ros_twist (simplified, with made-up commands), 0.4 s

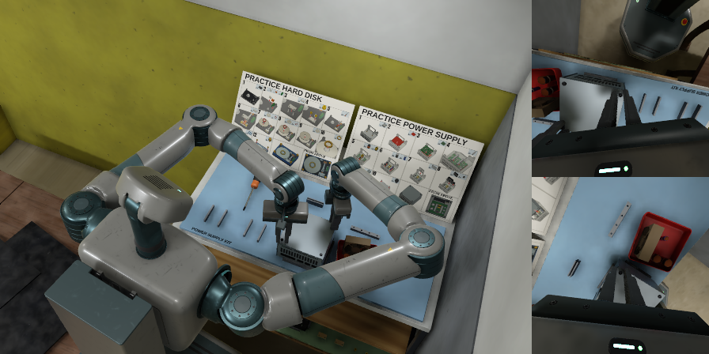R 576 -262 109, 0 0 -100, -84 -54 0, 18. L 439 -149 109, 0 0 -100, -47 88 0, 15. Base. Camera -365 -507 1496, 55 29 -78, 51 -86 4

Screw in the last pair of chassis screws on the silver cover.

right_twist: {linear: {x: 0.000, y: -0.002, z: 0.002}, angular: {x: 0.01, y: 0.00, z: 2.12}}
right_gripper: {position: 0.015}
left_twist: {linear: {x: 0.000, y: 0.000, z: 0.000}, angular: {x: 0.02, y: -0.02, z: 2.12}}
left_gripper: {position: 0.015}
cmd_vel: {linear: {x: 0.000, y: 0.000}, angular: {z: 0.000}}
